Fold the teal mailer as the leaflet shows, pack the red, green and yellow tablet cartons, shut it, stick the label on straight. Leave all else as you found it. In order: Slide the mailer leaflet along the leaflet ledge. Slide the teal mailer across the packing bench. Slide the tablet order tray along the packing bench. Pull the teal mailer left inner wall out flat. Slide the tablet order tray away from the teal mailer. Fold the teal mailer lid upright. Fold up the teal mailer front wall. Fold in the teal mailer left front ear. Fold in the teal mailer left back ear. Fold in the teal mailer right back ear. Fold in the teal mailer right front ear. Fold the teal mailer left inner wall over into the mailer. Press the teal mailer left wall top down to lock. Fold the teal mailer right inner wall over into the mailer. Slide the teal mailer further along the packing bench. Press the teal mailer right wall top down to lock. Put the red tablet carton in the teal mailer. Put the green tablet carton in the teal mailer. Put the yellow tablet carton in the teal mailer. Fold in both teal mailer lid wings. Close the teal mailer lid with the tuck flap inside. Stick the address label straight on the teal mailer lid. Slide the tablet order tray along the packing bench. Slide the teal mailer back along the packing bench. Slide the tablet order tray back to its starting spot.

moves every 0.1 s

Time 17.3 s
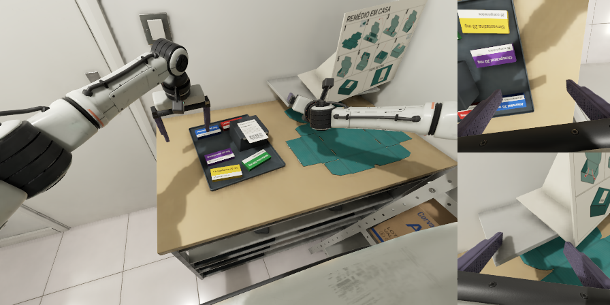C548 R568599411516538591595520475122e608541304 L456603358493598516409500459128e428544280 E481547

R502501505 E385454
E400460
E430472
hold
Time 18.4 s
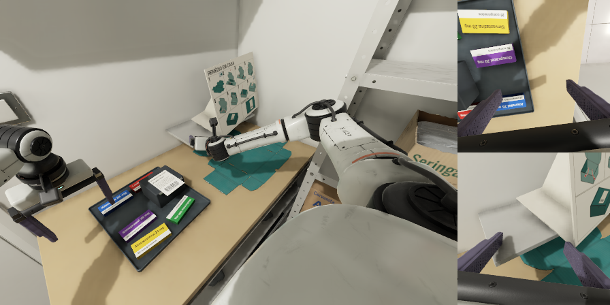C536 R472603420471538588595520523122e558546345 L400607319486598511439500420128e412548237 E452536

R499498504
R499496504
R498495503
R498494503
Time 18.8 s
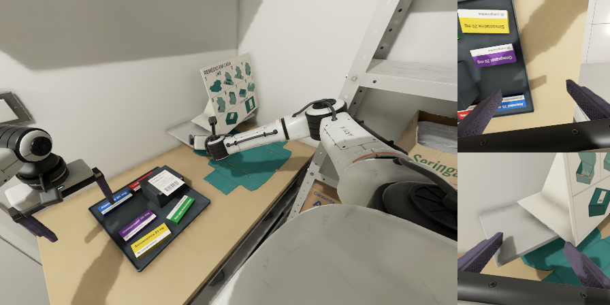C536 R472602419471539588595519523122e558545345 L400607319486598511439500420128e412548237 E452536

R498494503
R497493502
R497492500
R496491498
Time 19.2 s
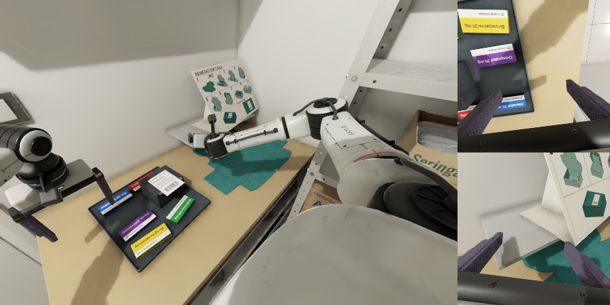C536 R472600419471538588595519523122e558544344 L400607319486598511439500420128e412548237 E452536

R494493497
R491490494
R490487491501501499460
R494483492504507492460
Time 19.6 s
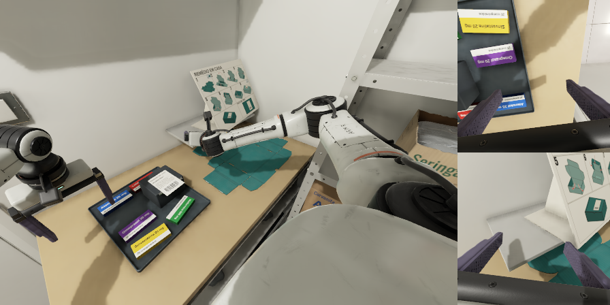C536 R469595416473538589596517522122e557543345 L400607319486598511439500420128e412548237 E452536

R498479496507514483460
R501479500508517480500
R504483502508518480460
R507486505508518479460
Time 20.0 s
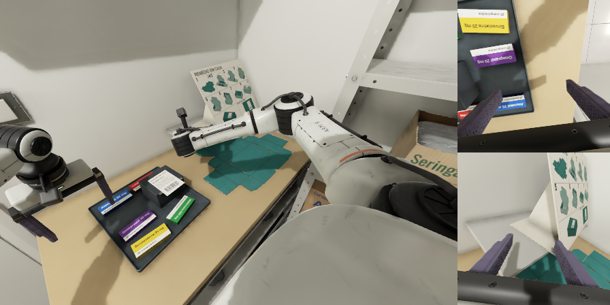C536 R470587416507530595599486497082e538542346 L400607319486598511439500420128e412548237 E452536

R507487507509518479468
R508489508509517480500e449506489
R508489508508517480500e451509485
R507488507508517481500e453513480
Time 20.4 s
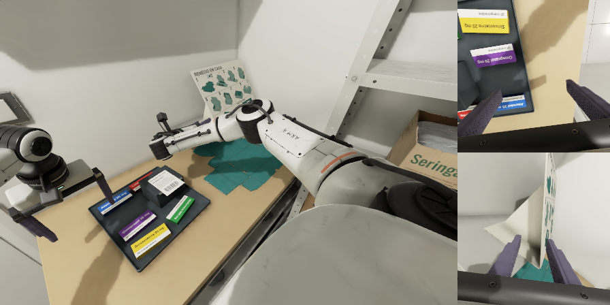C536 R473582420539511592586459469050e516544341 L400607319486598511439500420128e412548237 E452536

R506489506507515483500
R504492504505510488500
hold
hold
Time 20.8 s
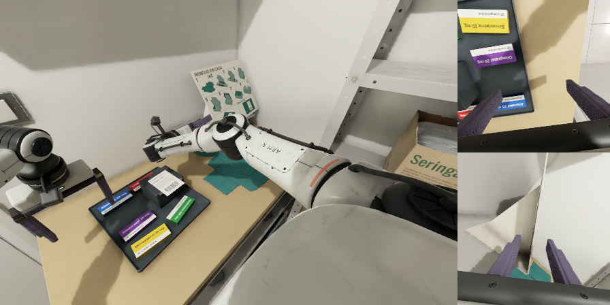C536 R474580421551499586574450456050e503551334 L400608319486598511439500420128e412548237 E452536

R500500501500500500500
hold
hold
hold
hold
